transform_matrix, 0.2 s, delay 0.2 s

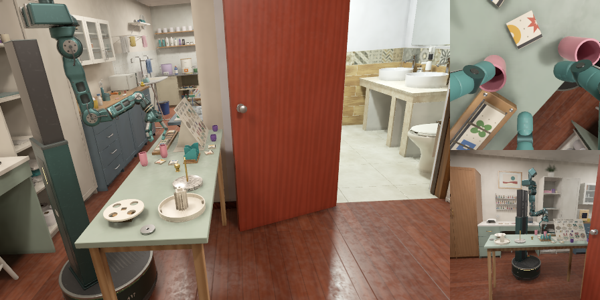R 369 -143 128, -16 -16 -97, -80 59 4, 68, tips 0 -42 152, 36 21 153, -37 21 152. Base. Camera -420 -1558 601, 64 69 -34, 71 -70 -7
matrix: -0.574 -0.803 -0.159 0.369 -0.789 0.595 -0.156 -0.143 0.219 0.036 -0.975 0.128; gripper: 0.068; thumb: 0.000 -0.042 0.152; index: 0.036 0.021 0.153; middle: -0.037 0.021 0.152
base: 0.000 0.000 0.000

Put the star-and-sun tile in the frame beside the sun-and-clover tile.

matrix: -0.603 -0.725 -0.332 0.341 -0.730 0.670 -0.135 -0.207 0.320 0.161 -0.934 0.083; gripper: 0.067; index: 0.036 0.020 0.152; middle: -0.038 0.021 0.152
